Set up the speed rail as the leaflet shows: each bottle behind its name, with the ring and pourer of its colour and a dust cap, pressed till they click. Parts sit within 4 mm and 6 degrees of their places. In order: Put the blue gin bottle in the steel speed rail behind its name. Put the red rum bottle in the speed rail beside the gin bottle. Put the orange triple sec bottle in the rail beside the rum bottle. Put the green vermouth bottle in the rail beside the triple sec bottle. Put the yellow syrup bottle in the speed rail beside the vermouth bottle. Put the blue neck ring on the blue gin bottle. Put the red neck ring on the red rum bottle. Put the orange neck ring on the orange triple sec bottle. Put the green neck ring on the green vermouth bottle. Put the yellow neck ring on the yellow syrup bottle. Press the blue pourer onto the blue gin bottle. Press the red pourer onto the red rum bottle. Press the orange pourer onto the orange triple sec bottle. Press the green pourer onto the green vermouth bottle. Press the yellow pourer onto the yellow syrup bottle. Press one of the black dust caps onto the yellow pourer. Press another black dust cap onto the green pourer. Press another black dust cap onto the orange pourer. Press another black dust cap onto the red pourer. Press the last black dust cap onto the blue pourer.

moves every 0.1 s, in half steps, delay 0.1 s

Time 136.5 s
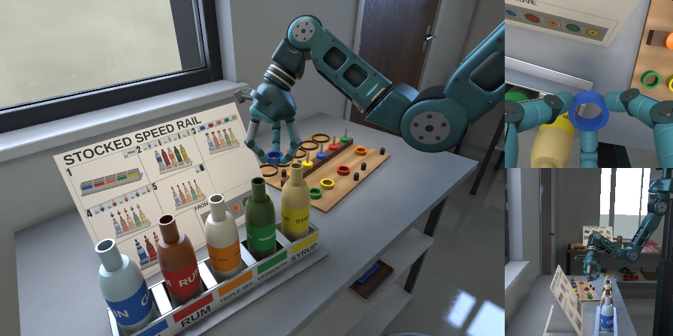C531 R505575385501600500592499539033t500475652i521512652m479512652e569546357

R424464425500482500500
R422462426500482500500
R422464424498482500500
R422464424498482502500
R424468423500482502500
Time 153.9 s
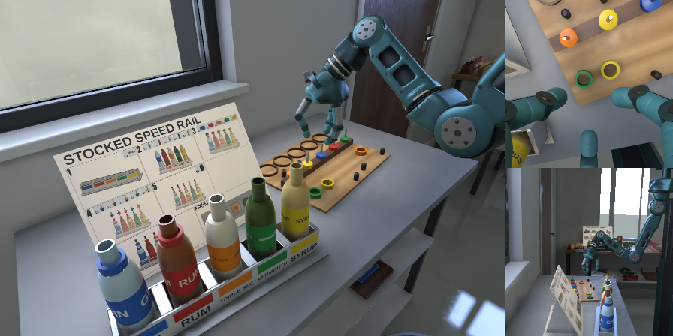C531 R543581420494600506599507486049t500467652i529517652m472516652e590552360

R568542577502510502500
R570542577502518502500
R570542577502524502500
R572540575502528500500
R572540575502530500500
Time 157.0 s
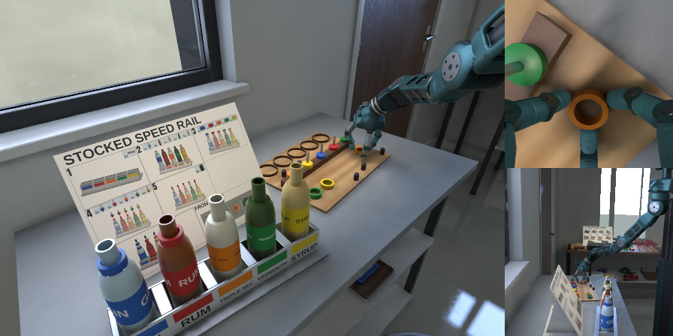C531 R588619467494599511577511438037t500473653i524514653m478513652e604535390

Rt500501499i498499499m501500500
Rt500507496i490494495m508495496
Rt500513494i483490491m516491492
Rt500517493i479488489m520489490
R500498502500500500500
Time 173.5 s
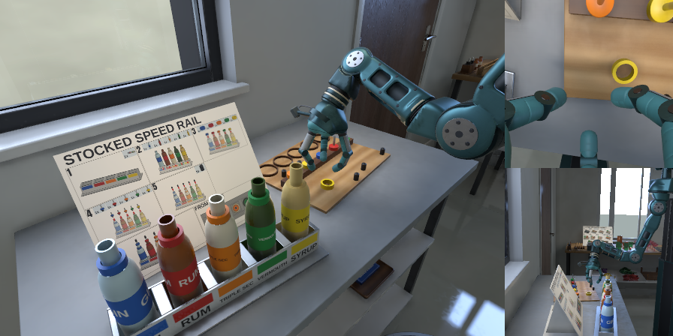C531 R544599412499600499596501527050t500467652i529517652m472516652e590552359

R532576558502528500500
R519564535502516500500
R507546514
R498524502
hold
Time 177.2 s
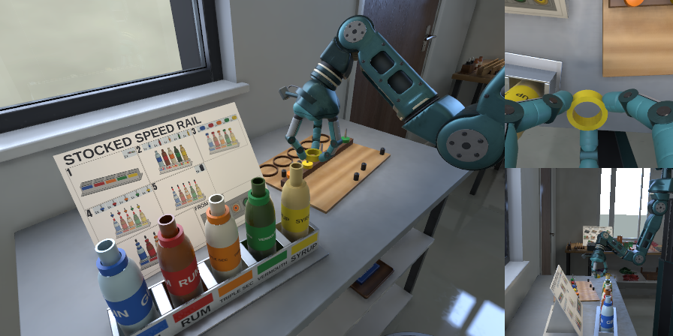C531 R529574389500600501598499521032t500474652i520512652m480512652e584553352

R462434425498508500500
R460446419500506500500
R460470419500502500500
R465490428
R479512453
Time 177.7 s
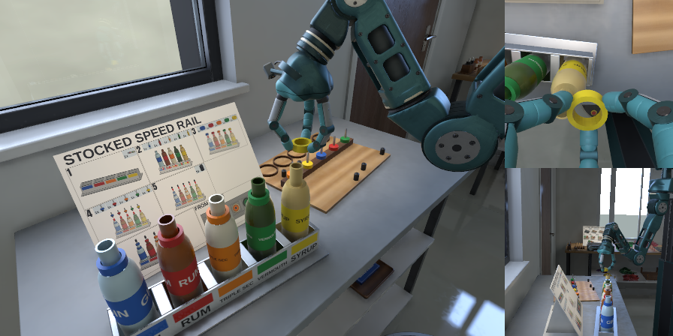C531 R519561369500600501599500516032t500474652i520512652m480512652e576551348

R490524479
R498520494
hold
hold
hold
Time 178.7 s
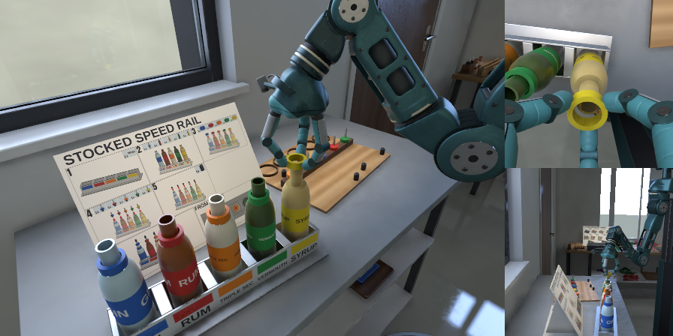C531 R518567364499600500599501516032t500474652i520512652m480512652e580553344

R500538500
R500540500
R500536500
R500526500502500502500
R500518500
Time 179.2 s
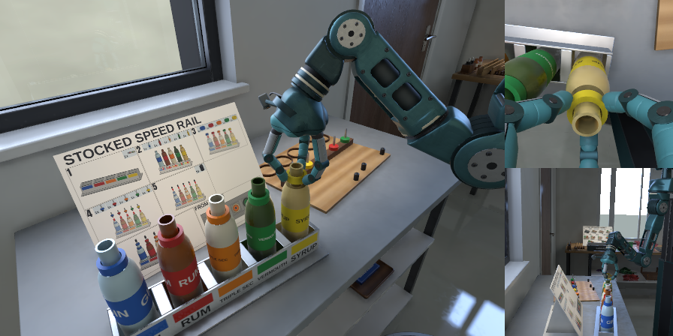C531 R518576364499600500599501516032t500474652i520512652m480512652e585555342

R500510500
hold
hold
R500504500t500512496i486491493m514492494
R500502500t500504499i495497498m505497498
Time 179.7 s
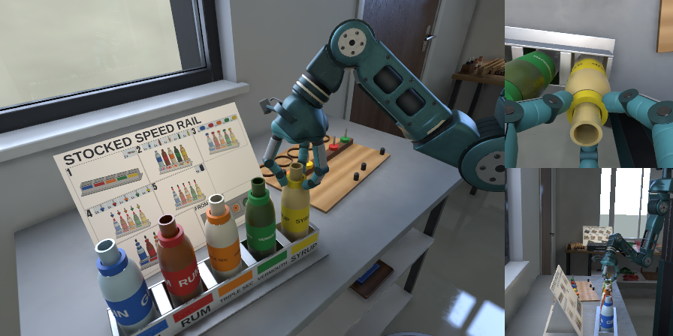C531 R518577364498600501599502516032t500474652i520512652m480512651e586555341

R500500500t500499500i501500500m499500500
R500498500t500499500
R500484500t500498500i501501500m499501500
R500464500t500498500i502501500m498501500
R500434502t500495500i506503500m495503500
R503420510t500503500i498499500m501500501
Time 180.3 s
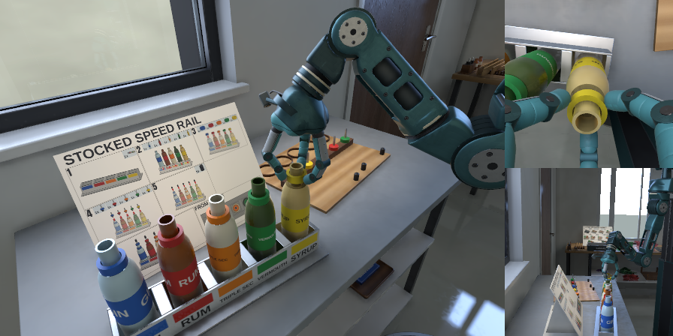C531 R518570364498600501599502516041t500469653i524514652m476514652e582554343

R512438533500502500500t500505500m503498501
R523472561498504498500i496498500m503498500
R532500586498506498500t500505500i496498500m504498500
R538514601500508500500t500504499i496498499m505497498
R542524605500508500500t500510496i488493495m513493495
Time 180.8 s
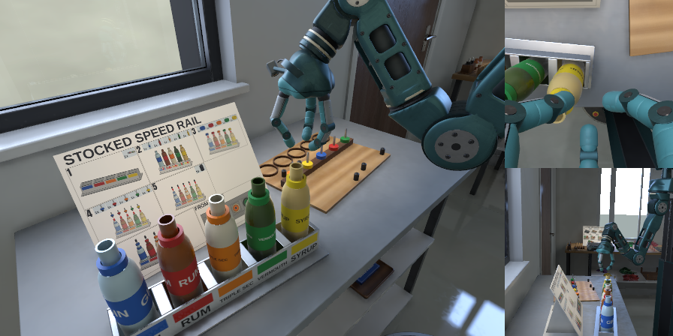C531 R524563381498600501599502512029t500477652i520511652m480511652e579551353

R542530605500506498500t500502500i499499500m502499500
R540534603t500505499i494497498m506497498
R538538601502496500500t500497502i505503503m495503503
R535542600502492500500
R537546600500492500500m495503502
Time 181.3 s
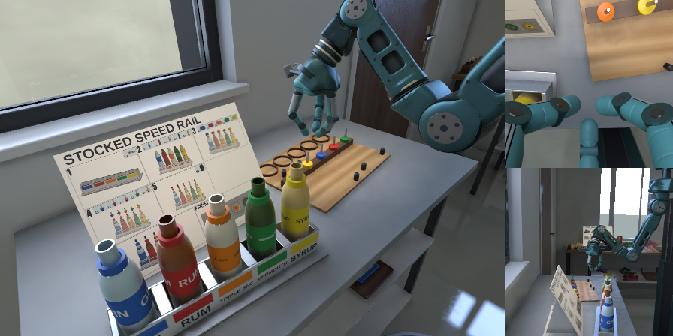C531 R534572407499600500599501512023t500480652i517510652m484510652e583549363

R537548600500494500500
R537548598502494500500
R535548598502496498500
R533550598502500498500
R531550598502510500500
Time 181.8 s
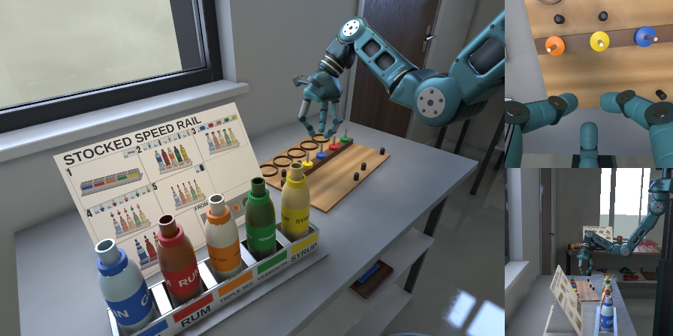C531 R544585433500600499599500516027t500479652i519511653m481511652e585543377

R531552596502520500500
R527554590502524500500
R524556578502520500500
R514552549502512500500
R506542522
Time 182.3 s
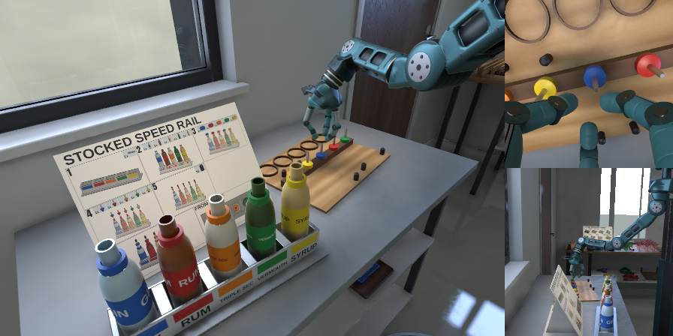C531 R551599454500600499600500500027t500479652i519511653m481511652e586531391

R500526504502502500500
hold
hold
hold
R498506498t500502500i497498500m502499500
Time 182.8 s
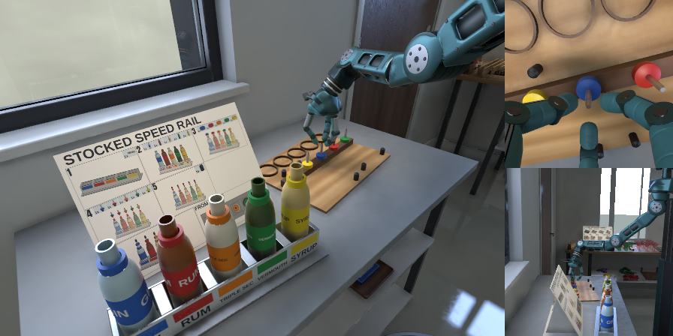C531 R551602454500600500600500499027t500479652i519511653m481511652e586531392

R498514498t500505500i495497500m504498500
R500526498m504498500
R500532500t500502499i496498498m504498498
R500530500t500509496i488493494m512493494
R500520500t500502499i497498499m502499499
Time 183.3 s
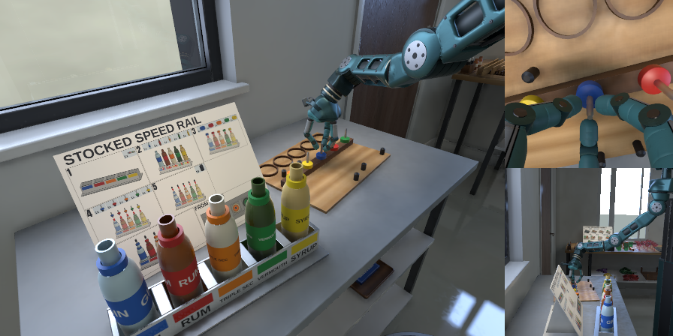C531 R550608454500600500600500499011t500485651i511506651m488507650e585528394

Rt500505498i493496497m506496497
Rt500503499
Rt500502499i497498498m503498499
Rt500503499i496498498m503498499
Rt500509495i488493492m511493493
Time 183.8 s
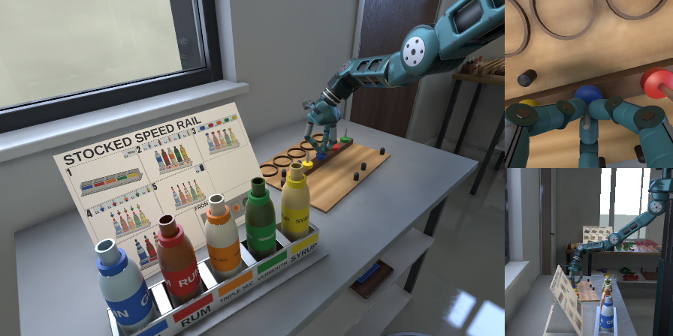C531 R550609454500600500600500499005t500488650i508505650m491505649e585528395

Rt500517490i480488484m520488485
Rt500518489i478487483m521488483
R500498500i479488484m521488484
R500484500m520488485
R498464500i480488485
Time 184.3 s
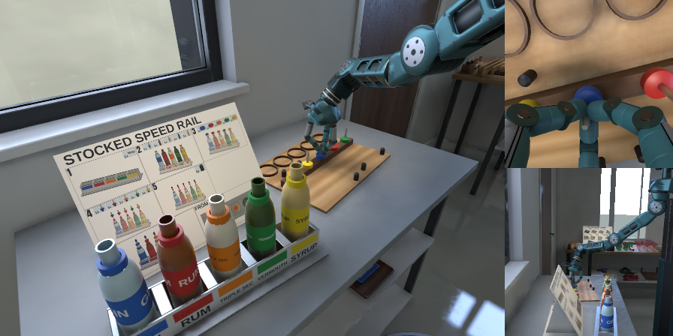C531 R550608454500600500600500500001t500489650i506503648m492504648e585528394

R496434494
R487412483
R469416458500506500500t500519488i478487482m522487482
R451432435500510498500t500522486i475485479m525485479
R438450418498514498500t500524484i473484476m527484476
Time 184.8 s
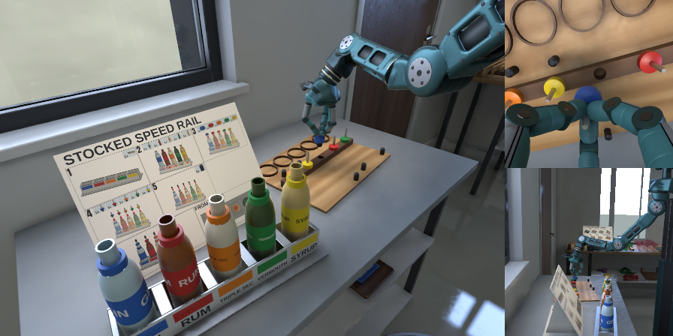C531 R545590447500600501600500496001t500489650i506503648m493504648e585538384

R433460413498514500500m527484476
R431466413498514500500i474485476m527484476
R431468413498512500500
R432468415500512500500
R430468415500510500500
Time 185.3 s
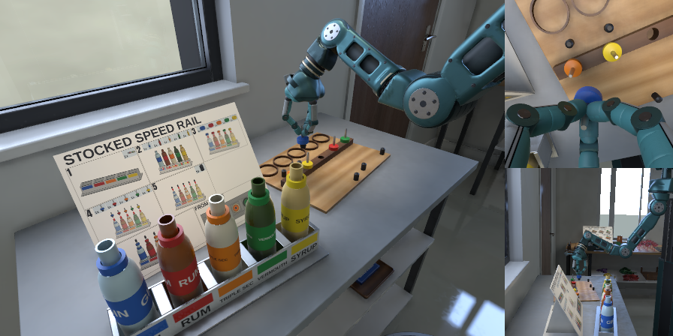C531 R527580424500600500599500484000t500489650i505503648m493504648e579545370

R428468415500502500500
R428470415498494500500
R428470417498488500500
R426470419498488500500t500524483i475485477m527483476
R426470419500488500500
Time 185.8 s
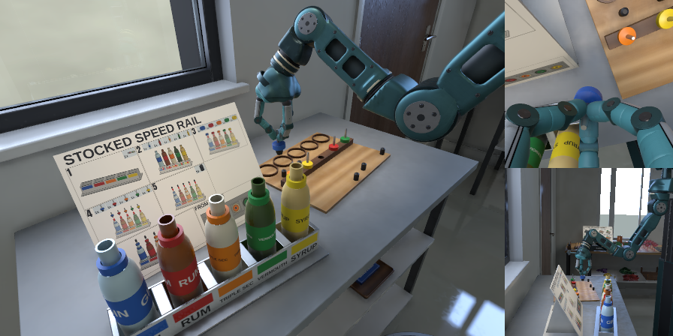C531 R509572403500600500599500488000t500489650i505503648m493504648e570545362

R426470419500488500500i475485477m527483476
R426470417500486500500i475485477m527483476
R428472417498486500500i475485477m527483476
R428472415498488502500i475485477m527483476
R430474415500488502500i475485477m527483476
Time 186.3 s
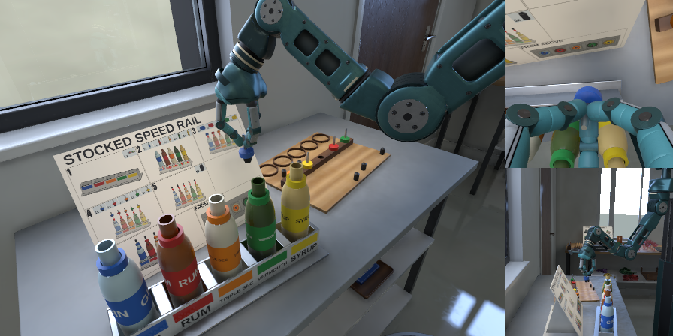C531 R489565381500600500600500500000t500489649i505503648m493504648e558540356

R431474413500486500500i475485477m527483476
R433474413500486500500i475485477m526483476
R433476411500486500500i475485478m526483476
R435476409500484502500i475485478m526482476
R437476408498484502500t500525483i475485478m526482476
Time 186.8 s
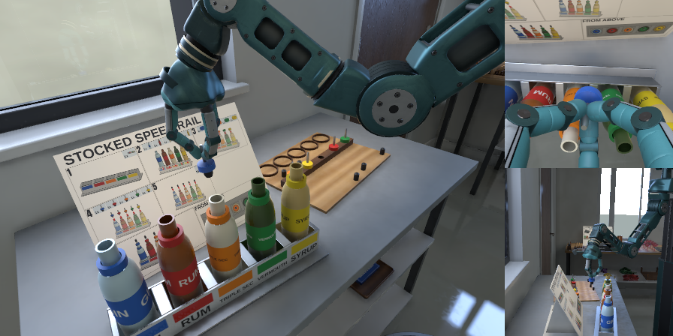C531 R472559358501600500599499513000t500489649i505503648m493504648e545533347

R439478408498484502500i475485478m526482476
R439478406500484500500i475484478m526482476
R441478404500484500500i475484478m526482476
R441478404500484502500i475484478m526482476
R441480406500484502500i475484478m526482476
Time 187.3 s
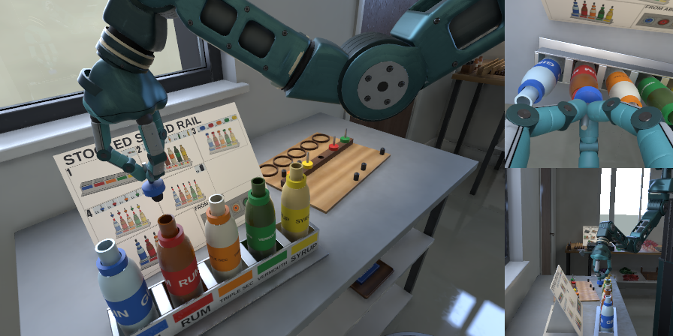C531 R456553334501600500596499527000t500489649i505503648m493504648e533521336

R447486414500486502500i475484478m526482476
R454494427498488502500i475484478m526482476
R471512454498492502500i475484478m526482476
R486524479i475484478m526482476
R498522496i476484478m526482476
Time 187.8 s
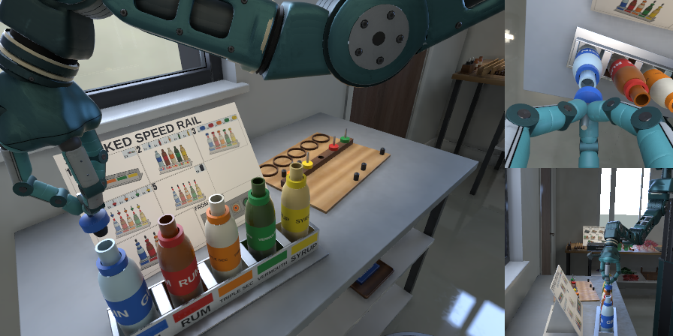C531 R446554318500600500594500535000t500489649i505503648m493504648e527510328

Ri476484478m526482476
Ri476484478m526482476
Ri476484478m526482476
Ri476484478m526482476
Ri476484478m526481476
R500502502498500502500i476484478m526481476
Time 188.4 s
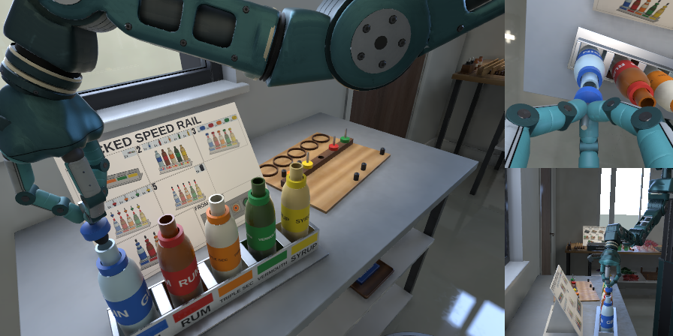C531 R446555318500600500594500535000t500489649i505503648m493504648e527511328

R502502502496500504500i476484478m526481476
R502504504i476484478m526481476
R502502502498500504500i476484478m526481476
R502504502498500504500i476484478m526481476
R502502502496500504500i476484478m526481476
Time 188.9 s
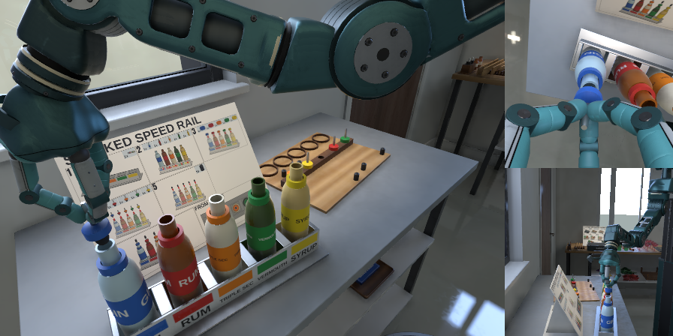C531 R447556319496600498594504535000t500489649i505503648m493504648e529515329

R500502502i476484478m525481476
R500502504498500502500i476484478m525481476
R500506502498500502500i476484478m525481476
R502514502498500502500t499525482i476484478m525481476
R500522500i476484478m525481476
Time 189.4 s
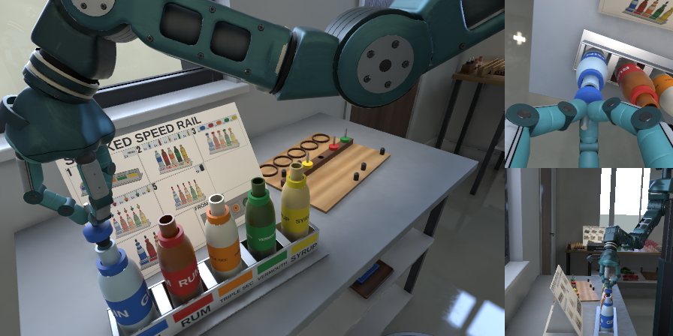C531 R447557319494600496593507535000t500489649i505503648m493504648e531517330

R500526502i476484478m525481476
R500524500i476484479m525481476
R500522500i476484479m525481476
R500520500t499525482i476484479m525481476
R502524500500500500500t499525482i476484479m525481476
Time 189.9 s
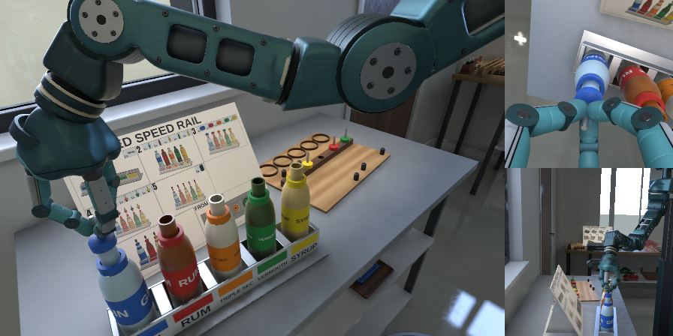C531 R446562319493600495593508535000t500490649i505503648m493504648e531518330

R502528500t499525482i476484479m525481476
R500528500t499525482i477484479m525481477
R500528500t499525483i477484480m525481477
Rt500523485i473485476
hold
hold
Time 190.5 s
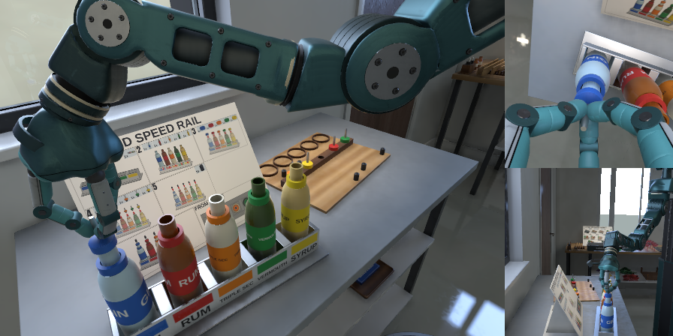C531 R447562319492600495593509535000t500489649i505503648m493504648e532518330

R500518500500500498500
R500508500t500518489i479488483m522488484
R498506500t500507496i492496495m508495495
R498502500t500499500i501500500m500500501
R500502500500500500500m499500500
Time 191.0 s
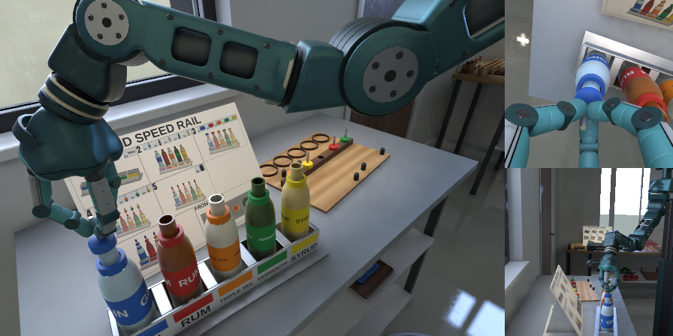C531 R446562319493600495593509535003t500488650i506504649m492505649e532519330

R502498500t500499500i501500500m499501500
R500486500t500498499i501501499m499501499
R500468502t500497499i502501499m498501499
R502442506m498501499
R511428517t500500501i501501500
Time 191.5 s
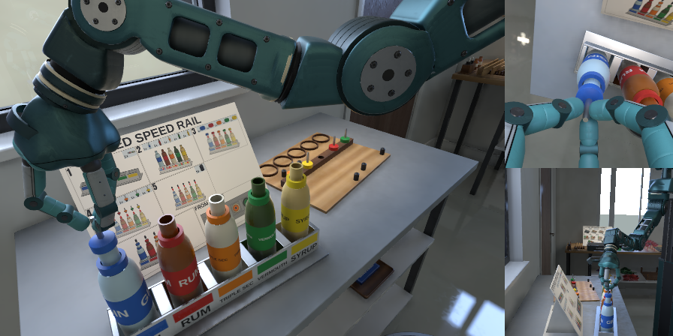C531 R447556319492600495593509535009t500484649i509505648m489506648e531518330

R531446540502498500500t500498502i505503502m497502502
R549480565504496498500t500496502i507504503m495503503
R560508582506496498500t500495502i508504504m495503504
R565518587i506503503m496503503
R567524589504498498500t500498501
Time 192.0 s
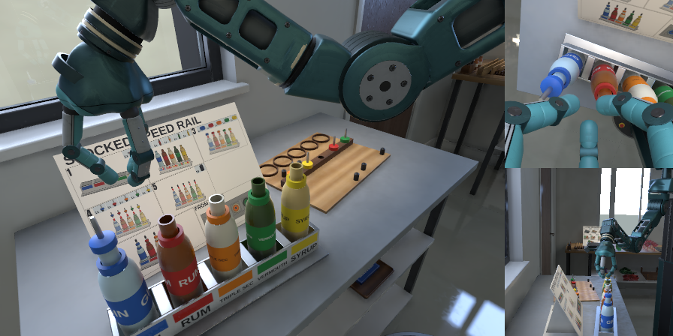C531 R459550336492600498593508537023t500480652i517510652m483510652e537526338

R567522587504496498500i502501501m498501501
R567522587504496498500
R567524589504496498500t500499500
R567524589506496498500
R567524587
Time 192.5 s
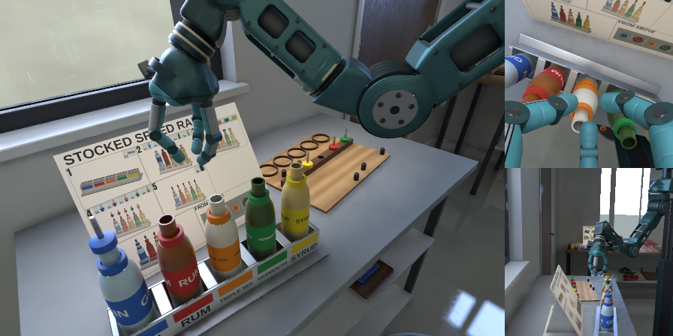C531 R476556359493600501591506540026t500478652i518511653m482511653e549536349

R566526585504498498500
R566526585504498498500
R566526585506500498500
R566528585506504498500
R568530585504506498500
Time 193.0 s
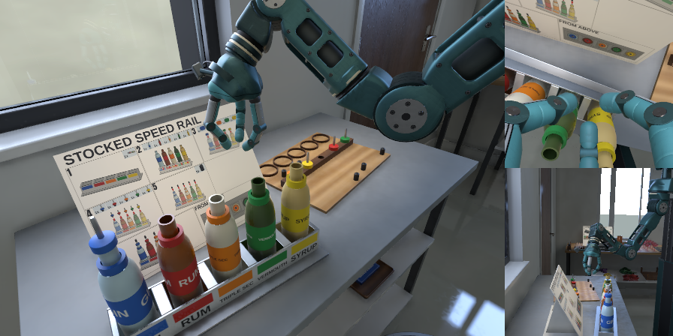C531 R493563381494600505591504541026t500478652i518511653m482511653e561542357

R568530583504506500500
R568530583504506500500
R568530583506506500500
R568532581506506498500
R568534581504508498500
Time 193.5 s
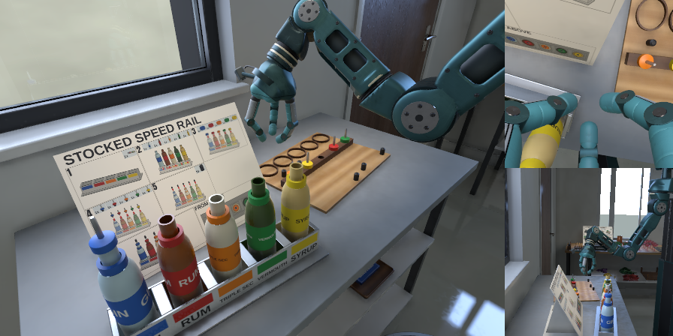C531 R511571403494599509593502536026t500478652i518511653m482511653e572545363

R568534581504508500500
R568532583506506500500
R566532583506506500500
R566532583504508500500
R568532583504510498500
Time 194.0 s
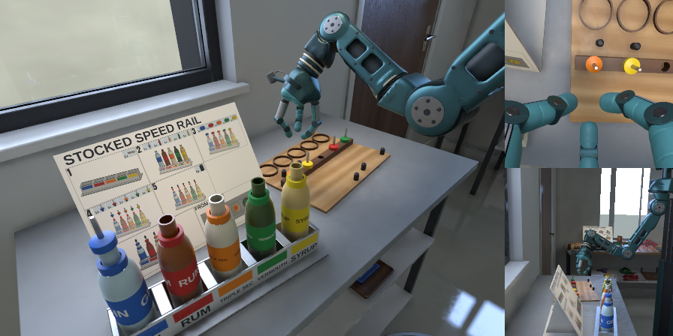C531 R529579424495599512595501530026t500478652i518511653m482511653e581546369

R568530583506512498500
R566532581506514500500
R566532583506514500500
R566530583506514500500
R566530583506514498500
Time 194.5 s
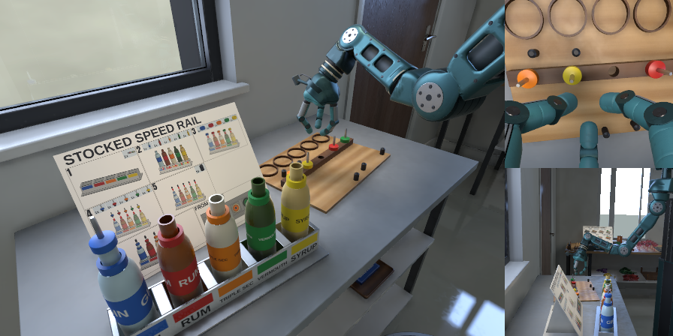C531 R546587446498599517598499518026t500478652i518511653m482511653e587542378

R566532583504516498500
R564532581504516500500
R560534574506514500500
R551538562506512500500
R531540538
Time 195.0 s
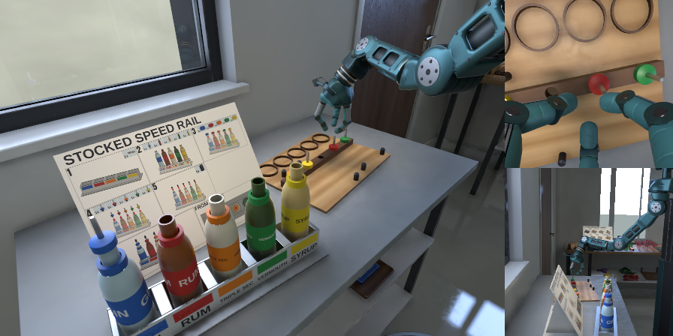C531 R562597466501598520600498506026t500478652i518511653m482511653e592534390

R511536515
R500522502
hold
hold
hold
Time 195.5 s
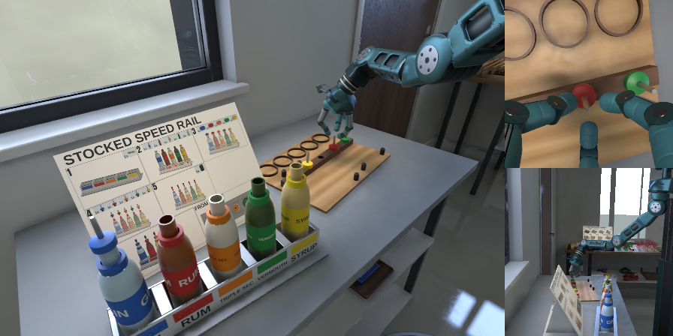C531 R564602468501598521600498505026t500478652i518511653m482511653e592532393

R500508498t500502501i497498500m503498500
R500516496t500504501i495497500m505497500
R500528496t500505500
R500536498t500504498i496498498m504498498
R500532500t500508496i490494495m510494495
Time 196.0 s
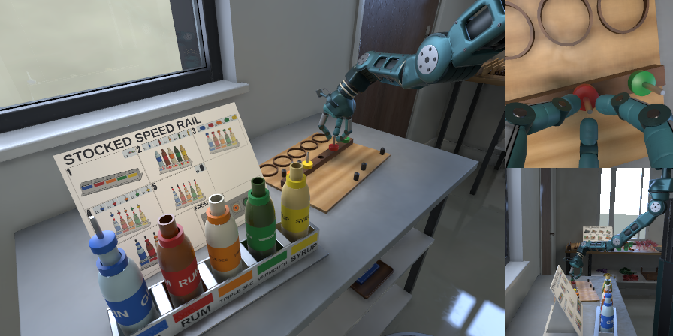C531 R564607467501598521600498505016t500483652i514508652m486508652e592531394

R500520500t500501500i501500500m499500500
R502510500
hold
Ri502501501m498501501
Rt500502501i499499501m502499501
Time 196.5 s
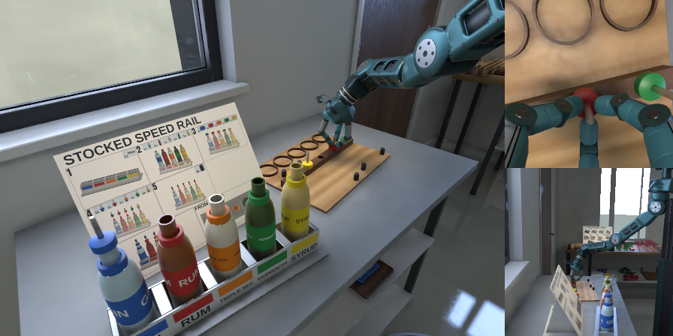C531 R564610467501598521600498505015t500484652i514508652m486508652e592529395

Rt500504500i496498500m504498500
Rt500505500m505497500
Rt500505500i495497500m505497500
Rt500505500i496498500m505497500
Rt500501499i499500499m501499499
Rt500512493i485492490m515491489
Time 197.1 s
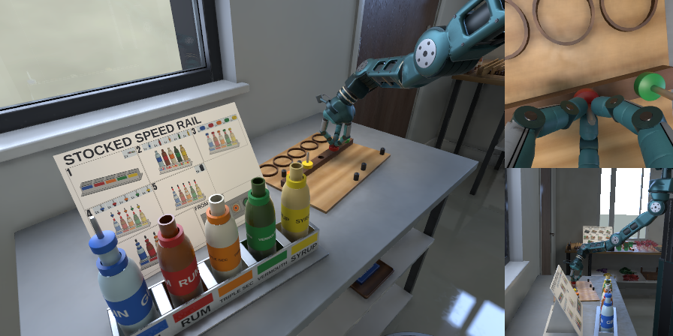C531 R564610467501598521600498505005t500490653i510506653m491505654e592529395

Rt500523485i472484477m528484476
R498498500t500530478i465480467m535480466
R498484500t500529479m534481468
R498466500t500528480m533481469
R495438492
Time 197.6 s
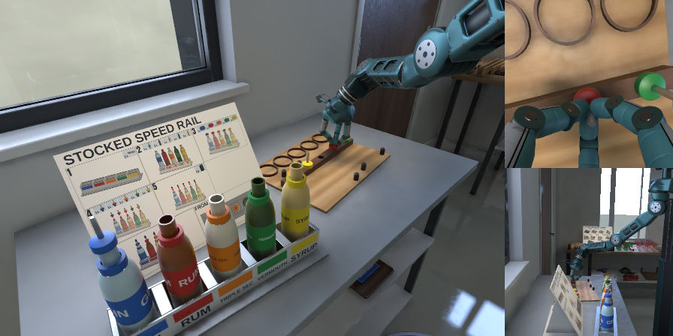C531 R564608467501598521600498505001t500492651i509505651m494504651e592531393

R486420479m532481470
R467424454
R449442432498498498500
R438456416496496498500
R434460415496496500500
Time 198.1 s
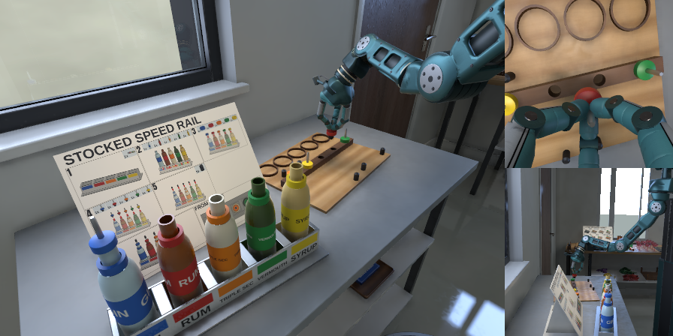C531 R556591457501598521600498506000t500492651i509505651m494504651e590541381

R434462415498496500500
R436462415498496500500
R438462414498496500500
R438462416498496500500
R436464417498494500500
